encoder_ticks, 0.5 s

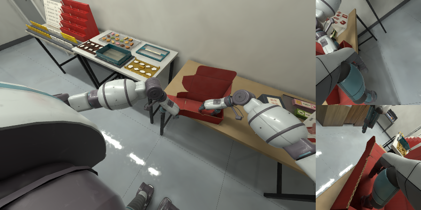R joints 67 33 -72 84 90 -56 -71, 675 -24 23, 17 4 -98, -24 97 0, 40, tips 21 16 153, 21 99 155, 8 54 93. L joints 31 53 -39 122 59 -65 -32, 490 180 65, 12 14 -98, -24 97 11, 40, tips 21 -16 153, 21 -99 155, 9 -54 93. Torso joints 534. Base. Camera 129 38 721, 49 30 -82, 52 -85 0
2808,2423,1227,3000,3072,1406,1246,40,21,16,153,21,99,155,8,54,93,2404,2647,1602,3438,2723,1310,1681,40,21,-16,153,21,-99,155,9,-54,93,534,0,0,2048

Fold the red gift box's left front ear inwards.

2801,2419,1230,2985,3083,1407,1225,39,22,17,154,22,100,155,9,55,93,2461,2626,1608,3347,2777,1300,1617,40,22,-17,153,21,-100,155,9,-54,93,533,0,0,2048
